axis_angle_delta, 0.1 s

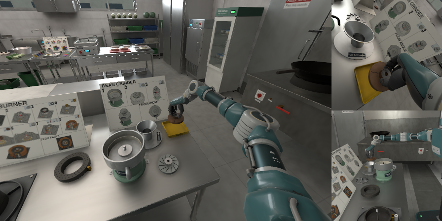R 670 -404 110, -1 0 -100, 84 54 0, 30, tips 17 25 124, 21 70 126, 4 69 125, -12 63 122, -28 65 109. Base. Camera 133 -48 596, 72 -39 -58, -47 -88 0

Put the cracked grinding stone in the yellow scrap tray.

position: -0.1 0.1 -3.2; rotation: -0.74 -0.63 -0.25 0.3; gripper: 1.5; thumb: 0.1 2.3 -0.7; index: -0.1 -1.5 -0.4; middle: 0.1 -0.7 -0.2; ring: 0.0 0.0 0.0; little: 0.0 0.0 0.0
base: 0.0 0.0 0.0
